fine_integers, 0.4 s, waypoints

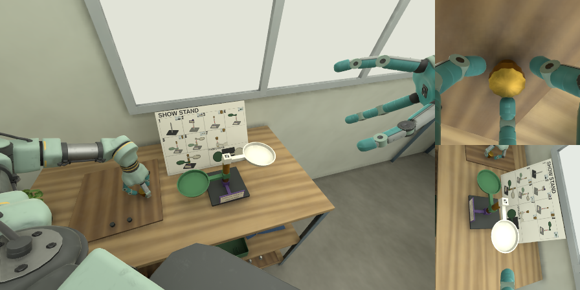R 465 -72 1352, -9 84 -54, 95 24 20, 142, tips 0 -82 147, 71 41 147, -71 41 147. L 344 497 888, 0 0 -100, 97 23 0, 49, tips 0 33 146, 28 -16 147, -28 -16 146. Base. Head 25 42. Camera 102 37 1520, 67 31 -67, 42 -91 0
46479,-7213,135249,-13244,-18939,-9464,14210,0,-8181,14668,7069,4080,14674,-7070,4080,14674,34391,49742,88764,19516,24606,27,4888,0,3293,14640,2815,-1611,14667,-2771,-1591,14642,0,0,0,4370,7321

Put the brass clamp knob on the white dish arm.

46459,-7243,135253,-13247,-18942,-9464,14210,0,-8180,14669,7067,4079,14675,-7068,4079,14675,34295,49743,88789,19414,24685,19,3862,0,2793,14640,2315,-1411,14667,-2371,-1391,14642,0,-21,-4,4397,7309
